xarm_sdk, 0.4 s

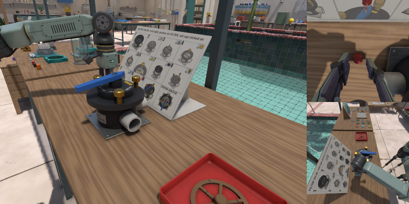R 680 170 46, 0 0 -100, 0 -100 0, 37. Camera 395 -466 331, 56 69 -45, 79 -62 3
arm.set_servo_cartesian([679.9, 169.6, 45.8, -179.9, 0.2, 0.1])
arm.set_gripper_position(263)

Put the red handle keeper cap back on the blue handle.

arm.set_servo_cartesian([679.9, 169.6, 22.1, -179.9, 0.2, -0.7])
arm.set_gripper_position(100)
